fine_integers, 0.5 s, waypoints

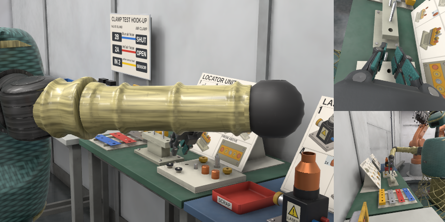R 627 -104 75, 28 65 -71, 92 -39 0, 24. Camera -411 -1201 520, 65 73 -21, 74 -67 0
62748,-10387,7525,-21406,-14171,-8915,2404

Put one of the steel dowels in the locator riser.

63647,-7571,3207,-21404,-14175,-8915,2105
